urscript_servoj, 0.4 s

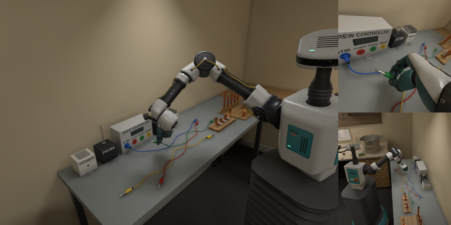R joints -26 133 96 -92 74 -22, 418 -516 92, 23 -21 -95, -59 -81 3, 8, tips 15 34 124, 24 58 126, 6 56 125, -10 41 57, -21 40 52. Torso joints 227. Base. Camera 788 343 661, -42 -82 -40, -88 47 -4
servoj([-0.4618, 2.3185, 1.6773, -1.6063, 1.2877, -0.3811])
rq_move(234)
set_thumb([0.015, 0.034, 0.124])
set_index([0.024, 0.058, 0.126])
set_middle([0.006, 0.056, 0.125])
set_ring([-0.010, 0.041, 0.057])
set_little([-0.021, 0.040, 0.052])
set_torso([0.227])
set_base([0.000, 0.000, 0.0000])

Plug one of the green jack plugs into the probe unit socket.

servoj([-0.3554, 2.1228, 1.6671, -1.5105, 1.4834, -0.0368])
rq_move(255)
set_thumb([0.017, 0.051, 0.119])
set_index([0.022, 0.048, 0.123])
set_middle([0.005, 0.049, 0.122])
set_ring([-0.011, 0.042, 0.057])
set_little([-0.022, 0.042, 0.051])
set_base([0.000, 0.000, 0.0001])
